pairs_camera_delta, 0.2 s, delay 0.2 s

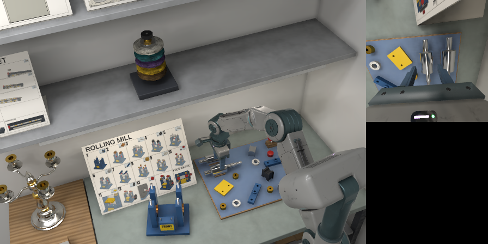R 156 170 1769, 6 73 68, -32 -63 70, 55. Base. Camera 1417, -6 -73 -68

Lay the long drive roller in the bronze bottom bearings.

position x=+3 y=+29 z=+26 rotation rx=+0.0 ry=+0.2 rz=+0.2
